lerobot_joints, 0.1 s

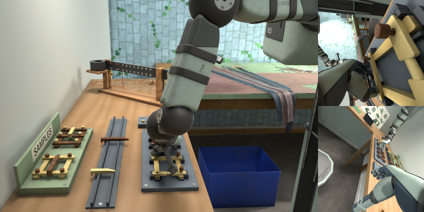R joints 104 77 46 131 30 2 -115, 328 -208 68, -1 0 -100, 36 93 -1, 81, tips 13 -10 103, 18 89 104, 3 90 105, -11 90 102. L joints 96 16 -12 82 -65 -22 -143, 456 161 14, 47 -44 -77, 68 73 -1, 7, tips 14 -25 91, 15 -53 92, 5 -37 62, -8 -34 56. Torso joints 818. Base. Camera 440 859 399, 3 -94 -34, -100 -3 1
{"right_j1.pos": 104.4, "right_j2.pos": 76.6, "right_j3.pos": 46.0, "right_j4.pos": 131.2, "right_j5.pos": 30.4, "right_j6.pos": 1.7, "right_j7.pos": -115.2, "right_grip.pos": 100, "right_thumb_x.pos": 12.5, "right_thumb_y.pos": -10.4, "right_thumb_z.pos": 103.3, "right_index_x.pos": 17.7, "right_index_y.pos": 89.0, "right_index_z.pos": 104.3, "right_middle_x.pos": 3.3, "right_middle_y.pos": 89.6, "right_middle_z.pos": 105.3, "right_ring_x.pos": -10.5, "right_ring_y.pos": 89.9, "right_ring_z.pos": 102.2, "left_j1.pos": 96.1, "left_j2.pos": 16.0, "left_j3.pos": -11.8, "left_j4.pos": 82.1, "left_j5.pos": -65.3, "left_j6.pos": -21.9, "left_j7.pos": -143.4, "left_grip.pos": 8, "left_thumb_x.pos": 13.9, "left_thumb_y.pos": -25.4, "left_thumb_z.pos": 90.6, "left_index_x.pos": 14.9, "left_index_y.pos": -53.2, "left_index_z.pos": 91.6, "left_middle_x.pos": 5.3, "left_middle_y.pos": -36.5, "left_middle_z.pos": 62.2, "left_ring_x.pos": -8.3, "left_ring_y.pos": -34.0, "left_ring_z.pos": 55.8, "t1.pos": 818.0, "forward.pos": 0.0, "left.pos": 0.0, "turn_left.pos": 0.0}

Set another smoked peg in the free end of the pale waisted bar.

{"right_j1.pos": 104.4, "right_j2.pos": 76.6, "right_j3.pos": 46.0, "right_j4.pos": 131.2, "right_j5.pos": 30.4, "right_j6.pos": 1.7, "right_j7.pos": -115.1, "right_grip.pos": 100, "right_thumb_x.pos": 12.5, "right_thumb_y.pos": -10.3, "right_thumb_z.pos": 103.3, "right_index_x.pos": 17.8, "right_index_y.pos": 89.0, "right_index_z.pos": 104.3, "right_middle_x.pos": 3.3, "right_middle_y.pos": 89.6, "right_middle_z.pos": 105.3, "right_ring_x.pos": -10.6, "right_ring_y.pos": 89.9, "right_ring_z.pos": 102.2, "left_j1.pos": 95.9, "left_j2.pos": 16.0, "left_j3.pos": -11.8, "left_j4.pos": 81.8, "left_j5.pos": -65.2, "left_j6.pos": -21.9, "left_j7.pos": -143.6, "left_grip.pos": 8, "left_thumb_x.pos": 14.3, "left_thumb_y.pos": -25.6, "left_thumb_z.pos": 91.0, "left_index_x.pos": 14.9, "left_index_y.pos": -52.2, "left_index_z.pos": 91.6, "left_middle_x.pos": 5.3, "left_middle_y.pos": -36.6, "left_middle_z.pos": 62.3, "left_ring_x.pos": -8.3, "left_ring_y.pos": -34.0, "left_ring_z.pos": 55.8, "t1.pos": 817.8, "forward.pos": 0.0, "left.pos": 0.0, "turn_left.pos": 0.0}
